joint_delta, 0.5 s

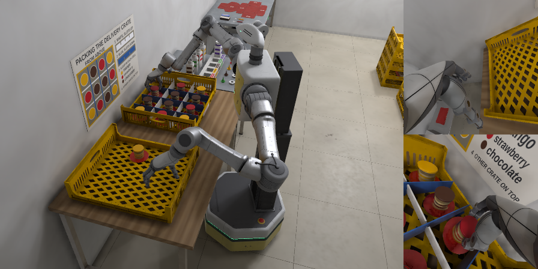R joints 64 88 -103 105 37 -17 66, 602 -491 838, 0 0 -100, 99 14 0, 50, tips 13 16 134, 26 83 135, 7 82 136, -12 47 60. L joints -5 79 15 127 62 -77 43, 506 521 1031, 0 0 -100, -99 -17 0, 104, tips 9 10 133, 25 -112 135, 6 -113 135, -11 -113 131. Torso joints 705. Base. Camera 424 1473 2032, -6 -77 -63, -100 6 2

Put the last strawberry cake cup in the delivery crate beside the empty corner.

R466488523484470506521485t501510499i499495499m500495499r500500500
